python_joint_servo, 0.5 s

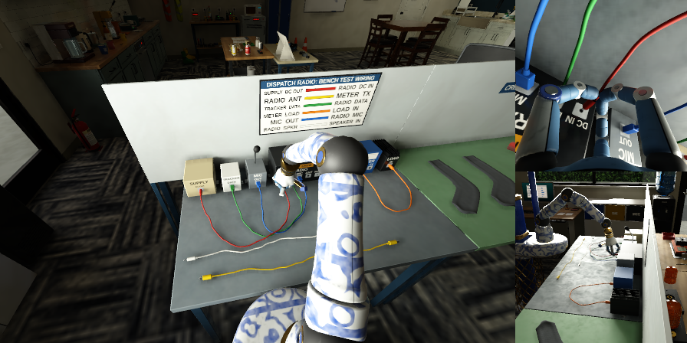R joints 21 46 16 88 -15 35 -96, 639 -86 30, 24 1 -97, -11 99 -2, 2, tips 0 -13 132, 4 3 132, -7 5 131. Torso joints 540. Base. Head -10 42. Camera 22 137 721, 73 -13 -67, -17 -99 0
arm.servo_j([0.361, 0.796, 0.284, 1.533, -0.261, 0.606, -1.668])
arm.gripper.move(0.002)
arm.move_thumb(0.000, -0.013, 0.132)
arm.move_index(0.004, 0.003, 0.132)
arm.move_middle(-0.007, 0.005, 0.131)
torso.move(0.540)
base.move(0.000, 0.000, 0.000)
head.move(-0.173, 0.734)

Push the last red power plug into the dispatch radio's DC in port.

arm.servo_j([0.363, 0.810, 0.291, 1.500, -0.260, 0.634, -1.681])
arm.gripper.move(0.000)
arm.move_thumb(0.000, -0.009, 0.130)
arm.move_index(-0.001, -0.001, 0.128)
arm.move_middle(-0.004, 0.002, 0.128)
